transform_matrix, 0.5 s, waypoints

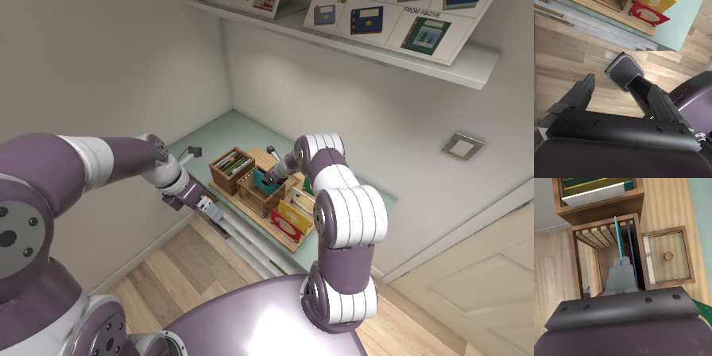R 576 -219 987, 49 28 -82, 50 -87 0, 1. L 356 36 1211, -3 -27 -96, -80 -58 19, 94. Base. Camera 16 -26 1710, 60 -21 -77, -33 -95 0
right matrix: 0.716 0.495 0.492 0.576 0.407 -0.869 0.283 -0.219 0.568 -0.002 -0.823 0.987; gripper: 0.001
left matrix: 0.605 -0.795 -0.034 0.356 -0.773 -0.577 -0.265 0.036 0.191 0.187 -0.964 1.211; gripper: 0.094
base: 0.000 0.000 0.000

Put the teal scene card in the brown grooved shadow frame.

right matrix: 0.714 0.495 0.494 0.575 0.407 -0.869 0.283 -0.219 0.570 -0.001 -0.822 0.961; gripper: 0.000
left matrix: 0.605 -0.796 -0.033 0.356 -0.773 -0.576 -0.266 0.036 0.192 0.187 -0.963 1.211
